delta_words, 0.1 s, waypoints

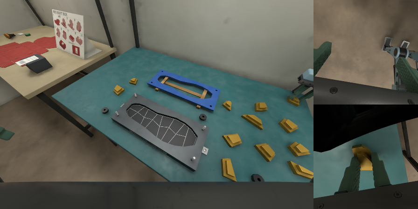R 654 362 327, 1 100 -2, 78 -2 -62, 20. L -452 261 106, 0 100 -1, 100 0 0, 110. Base. Head 0 52. Camera 387, 0 78 62, 100 0 0

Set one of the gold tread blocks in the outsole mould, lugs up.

R left 30 up 30 ccw 1 close 11 L right 0 ccw 1 E502500
